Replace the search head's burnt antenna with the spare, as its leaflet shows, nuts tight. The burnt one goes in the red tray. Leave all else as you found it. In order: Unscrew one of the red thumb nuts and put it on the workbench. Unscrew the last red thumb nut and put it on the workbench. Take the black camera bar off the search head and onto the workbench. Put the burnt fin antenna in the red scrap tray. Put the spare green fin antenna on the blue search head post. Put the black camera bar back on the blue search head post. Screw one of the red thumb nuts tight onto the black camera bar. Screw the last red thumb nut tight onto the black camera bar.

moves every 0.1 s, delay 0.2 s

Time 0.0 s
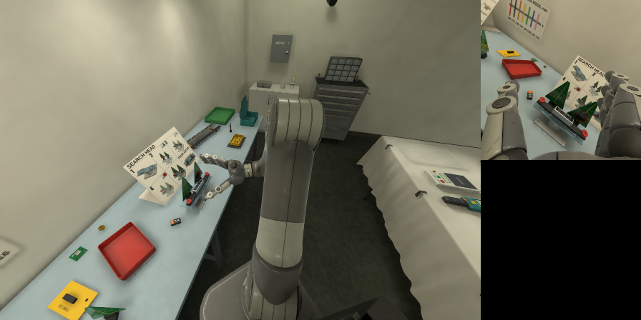C541 R465632375401515493487458590152t500408676i530590678m500590678r470590678e529540323

hold
Ri500503499r500503499
Ri500513494r500513494
Ri500520490r500520490
Ri500527483r500527483
Ri500521485r500521485
Ri500514489r500514489
Ri500507494r500507494
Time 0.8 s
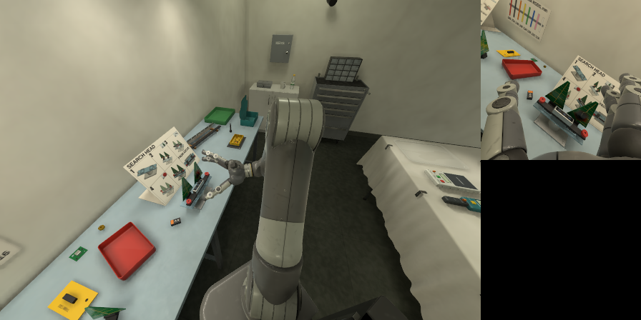C541 R465632375401515493487458590152t500407676i530618663m500590678r470618663e529540323

hold
Rt500501500m500499500
R500502507498502495500t500505500m500495500
R500506518495505488500t500506500m500495500
R498508529492508482500t500511500m500489500
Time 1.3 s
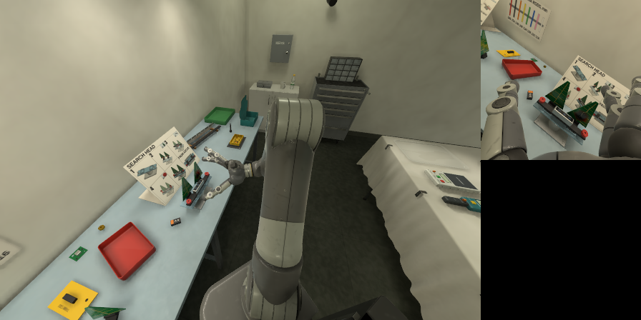C541 R465632376402518494487460591152t500409676i530625657m500588678r470625657e528539322

R498511538491511476500t500511500m500489500
R499512542490513473500t500510499m500490499
R499511542490513473500t500507499m500490499
R498511542491513473500t500506500m500489500
R496514542491513473500t500506500m500488500
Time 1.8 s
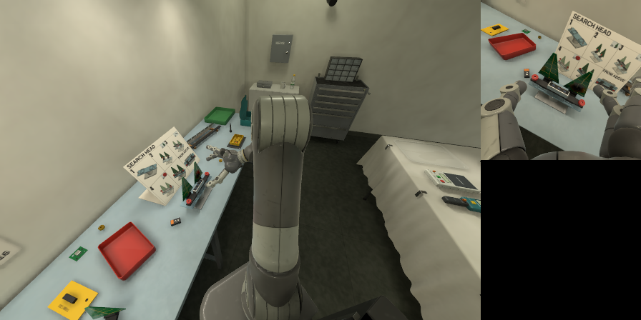C541 R464639397419558504492483598124t500424676i530625657m500572678r470625657e518536318

R494517543491513474500t500507500m500488500
R492521541492512476500t500508500m500488500
R489527532495508481500t500508500m500488500
R487530521497505488500t500509500m500488500
R488527512499503494500t500509500m500488500
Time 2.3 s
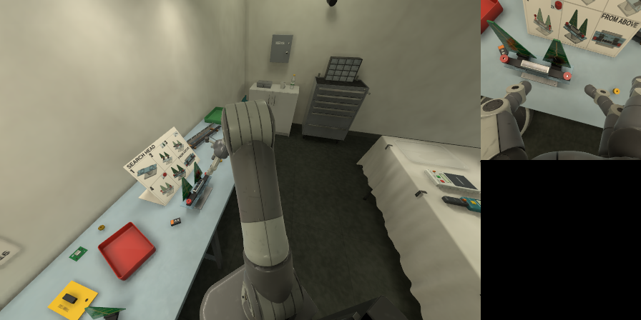C541 R462651418453588505509500600097t500433676i530625657m500553678r470625657e503544328

R491521506501502497500t500510500m500488500
R495510502501501499500t500510500m500488500
R499502500t500510500m500488500
Rt500509500m500488500
Rt500511500m500488500
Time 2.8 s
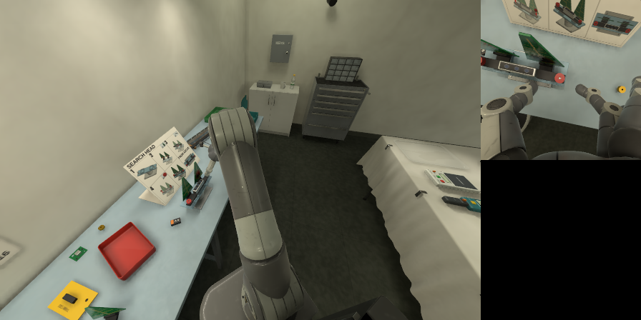C541 R458660422458591505512500599065t500447676i530625657m500535678r470625657e498549333

Rt500512500m500490500
Rt500512500m500495500
Rt500513500m500496500
Rt500513500m500498500
Rt500513499
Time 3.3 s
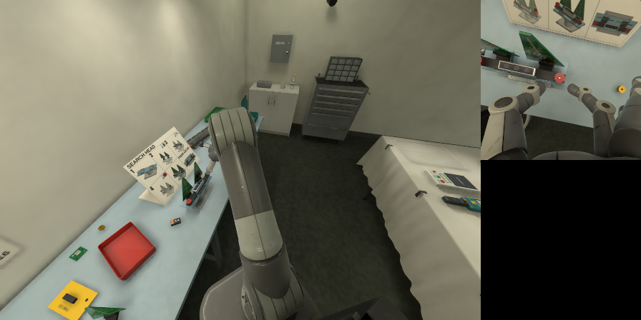C541 R458660422458591505512500599037t500462676i530625657m500522678r470625657e498549332

Rt500503499m500495499
Rt500511496i500495504m500481493r500495504
R497504500500508500500i500496504m500484494r500496504
R491511499500521500500t500505499i500499501m500498499r500499501
R487515497500530500500t500494502i500502498m500517504r500502498
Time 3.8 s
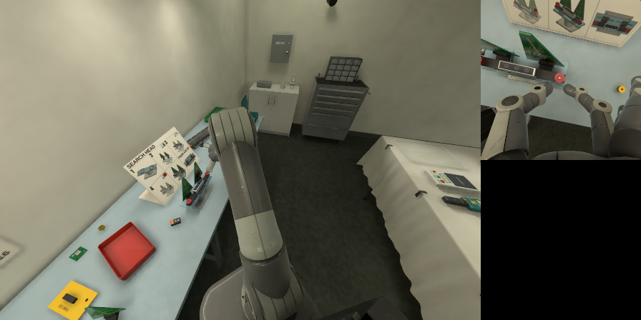C541 R457662422459591509522500598005t500478673i530622659m500506673r470622659e497549332

R486517497500533500500t500490503i500502498m500522505r500502498
R490517498501526500500t500492502i500503497m500515503r500503497
R496517500501512499500i500503497r500503497
R499512500t500508500i500504496m500496500r500504496
R500506500t500502500m500499500
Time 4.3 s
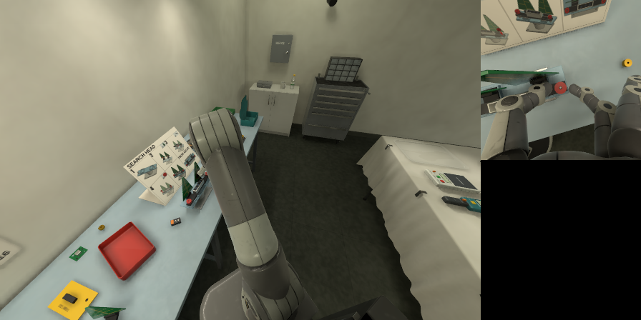C541 R452670421466591525559500581033t500470676i530620661m500527678r470620661e489548326

Rt500506498i500504497m500491497r500504497
R500501500500499500500t500512496i500501499m500480493r500501499
R501501501500491500500t500519493i500496503m500471488r500496503
R501500501500478500500t500516494i500492506m500476490r500492506
R501500502500469500500i500492506m500477491r500492506
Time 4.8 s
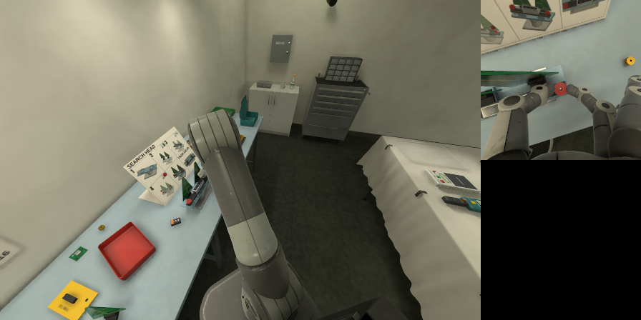C541 R452671421465591523554500584018t500477675i530619662m500519676r470619662e489549328

R501501502500466500500t500517493i500492506m500474489r500492506e511515524
R500500502500465500500t500518493i500492505m500473488r500492505
R499501503500465500500i500492505r500492505
R499501503500465500500i500493504r500493504
R499501502500465500500i500493504r500493504
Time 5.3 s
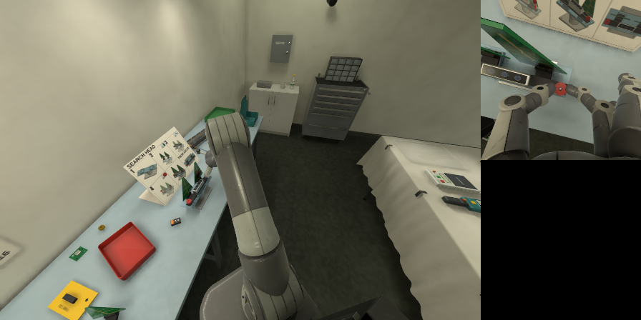C541 R452671422458591498494500600018t500478674i530607671m500519676r470607671e496557340

R499500502499474500500t500509497i500498501m500486495r500498501
R499498501499489500500t500499500i500504498m500499500r500504498
R500498500500502500500t500499500i500505497m500501500r500505497
R502498499500511500500t500498500m500503500
R504499498500516501500t500497500m500503500
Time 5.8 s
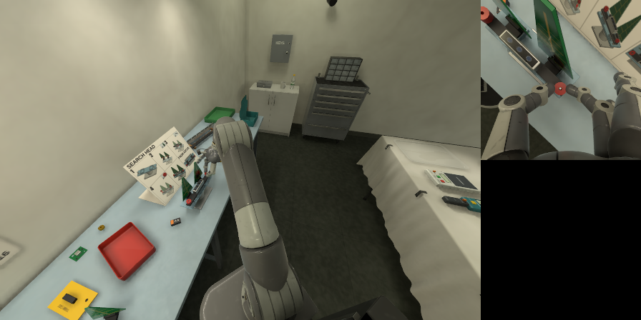C541 R452671422462591483460500592021t500476675i530605671m500520677r470605671e497564347

R507499498500518500500
R508499498500518500500t500499500
R508500497500517500500
R509500497501517500500t500503501i500518486m500498501r500518486
R510500498501518500500
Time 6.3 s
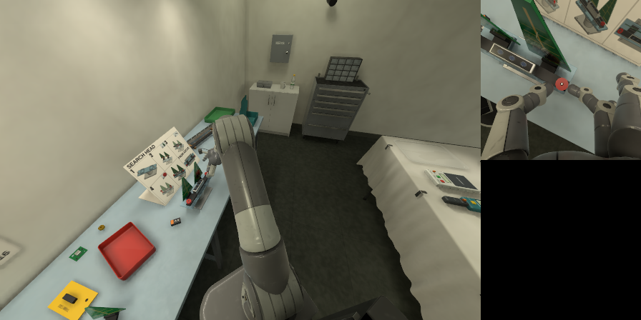C541 R456671421458591498495500600026t500474675i530607670m500523677r470607670e498556341

R508500498500514500500t500501500i500514489m500498500r500514489
R503500499500506500500t500508498i500501500m500487496r500501500
Rt500504499i500501499m500494498r500501499
Rt500509497i500495505m500487496r500495505
Rt500497501i500501498m500507503r500501498
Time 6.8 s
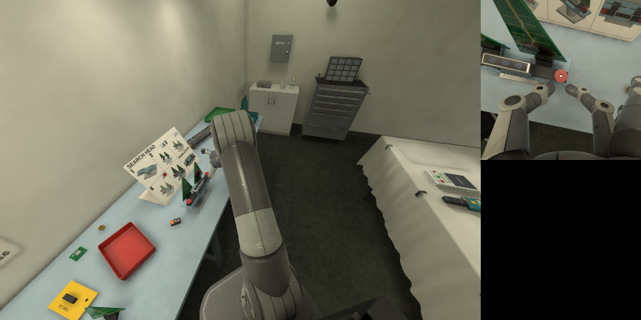C541 R458671421458591505512500599011t500480675i530623658m500514675r470623658e498552336

R499500496i500505496r500505496
R497500490
R491500492r500502498
R482500501
R476501503
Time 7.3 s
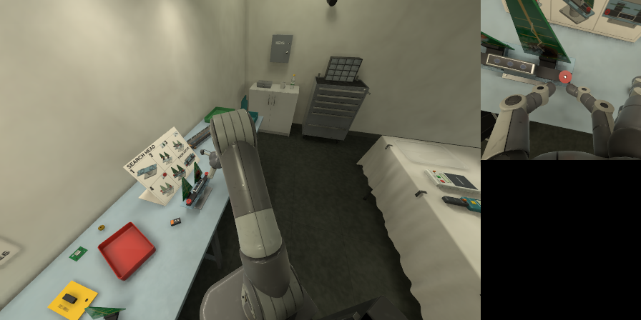C540 R457670419458591505511499599020t500477675i530625656m500521678r470625657e497551335

R473501494
R480500499m500495499
R493499521m500490498
R507501526m500492498
R515502506m500498499
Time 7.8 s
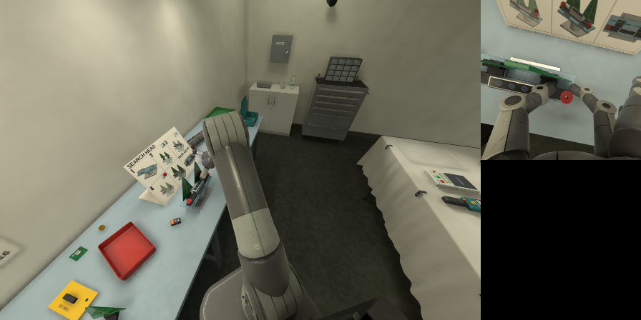C540 R448670423458591505511499599022t500477676i530625656m500522678r470624657e493555338

R521500495m500501500
R529501503t500504499
R525501500t500505499
R511501479t500509498
R492500473t500505499
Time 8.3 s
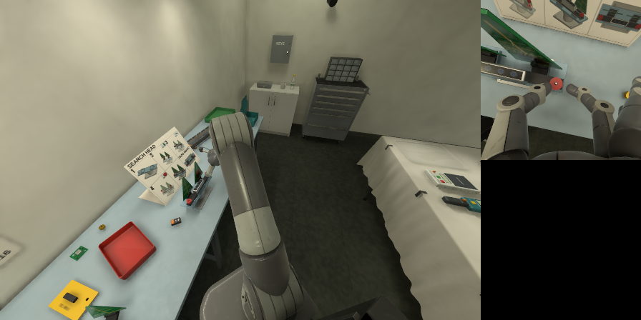C541 R458671424458591505512500599024t500474676i530625656m500521678r470624657e498554338

R480499493t500501500e487501496
R476501506e484508502
R472502498t500499500e488504499
R479501499m500495499
R492499520m500490498
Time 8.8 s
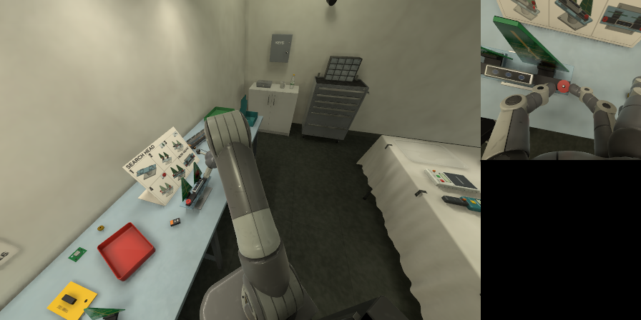C541 R448670419458591505511500599027t500477676i530625656m500528680r470624657e494552334

R506500526m500492498
R515502506m500498499
R522500495m500501500
R530501503
R526501500t500505499
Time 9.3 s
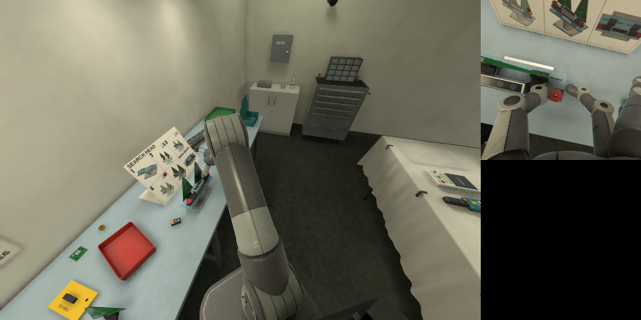C540 R452670424458590505511500599023t500473677i530625656m500519677r470624657e495555339

R511501479t500508498
R492500473t500505499
R481499494t500501500
R476501506m500499500
R472501498m500497500
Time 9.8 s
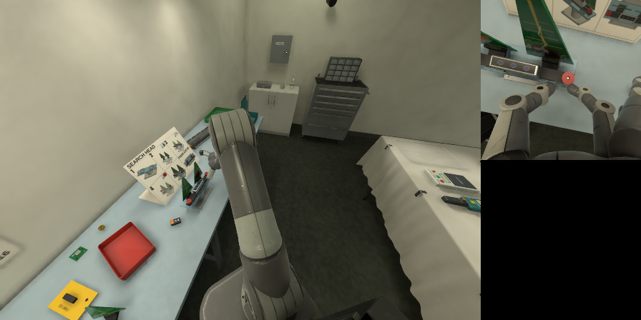C540 R455670419458591506512499599023t500478676i530625656m500523678r470624657e496551335

R478500499
R492499520m500490498
R507501526m500492498
R516502507m500498499
R522500496m500501500
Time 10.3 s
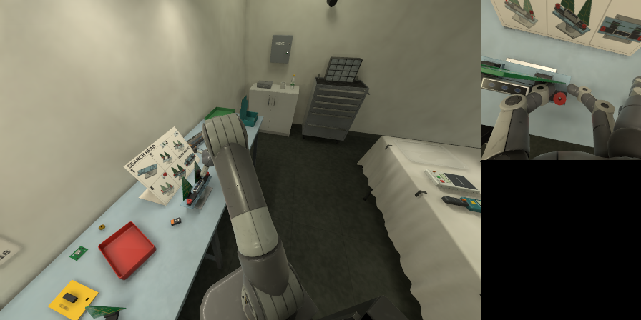C541 R448670425458590504511501599022t500474677i530625656m500519678r470624657e493556338

R530501504
R526501501t500505498
R511500479t500509497
R492499472t500506498m500501500
R480499493t500501500
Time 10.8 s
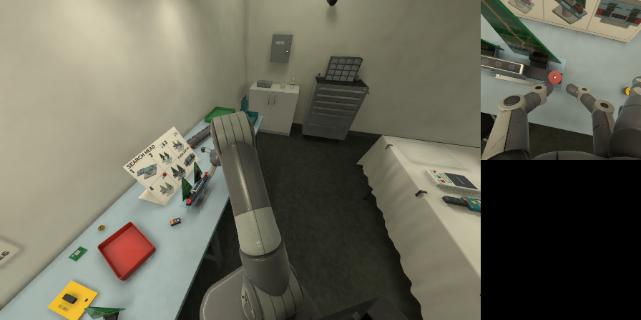C541 R458671420458590505511500599021t500476676i530625656m500520678r470624657e498552335

R475501507
R472501498t500499501m500497500
R479500499m500495500
R492500520m500491498
R506501526m500492498
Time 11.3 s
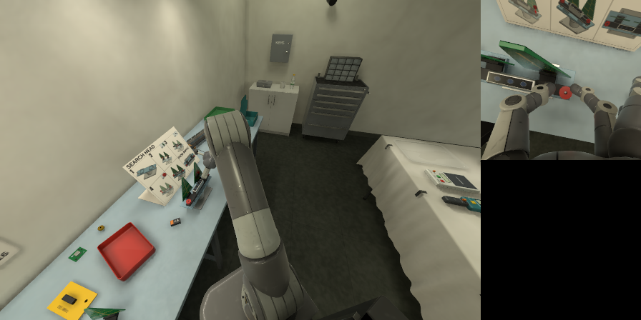C540 R447670421458591505511500599023t500477676i530625656m500523679r470624657e494553336

R515502506m500498499
R522500495m500501500
R530499503t500503499
R527500506t500505498
R515500495t500508497
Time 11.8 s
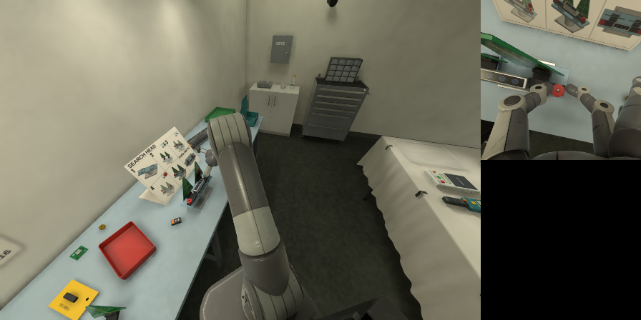C540 R455670424458591505511500599026t500471678i530625656m500520678r470624657e497555339

R502500486t500507498e498492491
R498500490t500502500
Rt500499500
hold
hold
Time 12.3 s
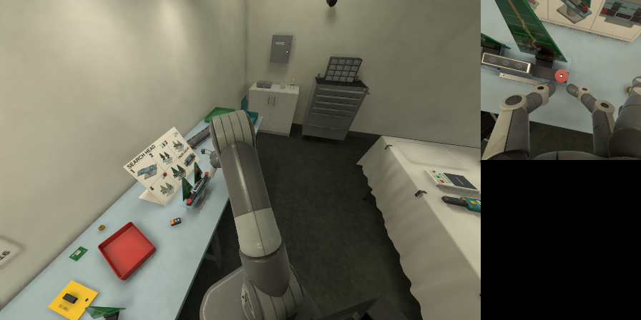C541 R458671421458591505511500599020t500478675i530625656m500521678r470624657e498552336

R498499493
R494499489
R486499495
R479500504
R474501500
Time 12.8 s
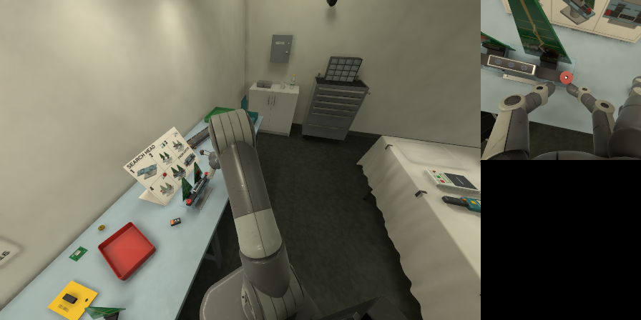C540 R456670419458591506512499599022t500477675i530625656m500522678r470624657e496551335

R475501494t500500501
R486499509m500492499
R500500527m500490498
R512502518m500496499
R517501497m500500499
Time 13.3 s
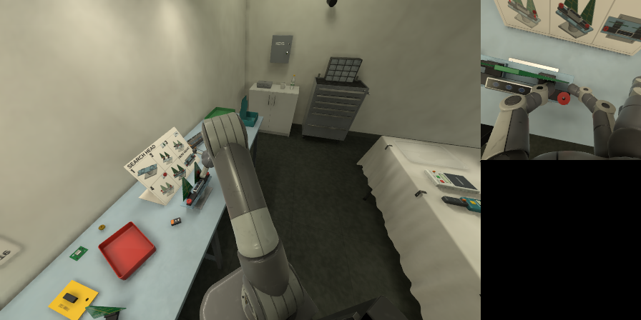C541 R448670425458591505511500599021t500476676i530625656m500521678r470624657e493556338

R526499497t500503499m500501500
R530499505t500505498
R519500491t500507498m500501501
R501500471t500509497
R485499480t500503499
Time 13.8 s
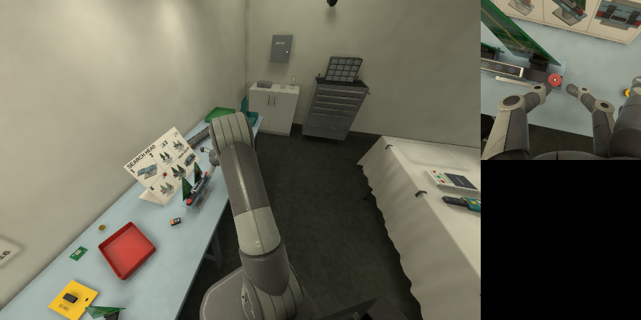C541 R458671422458590505512500599022t500475676i530625656m500521678r470624657e497553336

R478500504t500499500
R473501505t500499501m500497499
R473500495m500495499
R485499508m500493498
R500500527m500490497
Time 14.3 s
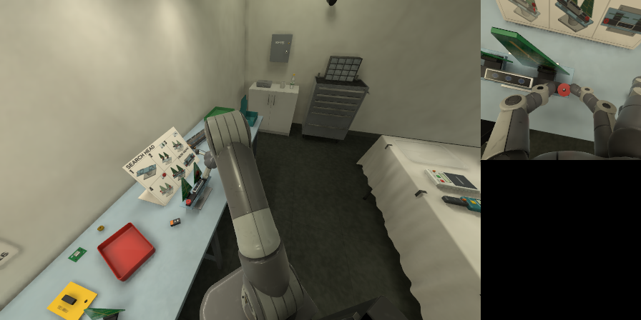C541 R448670419458591505512500599027t500477676i530625656m500528680r470624657e494552334

R513502519m500497499
R518501498m500501500
R526499497t500503499
R530500505t500504498
R519500492t500507497
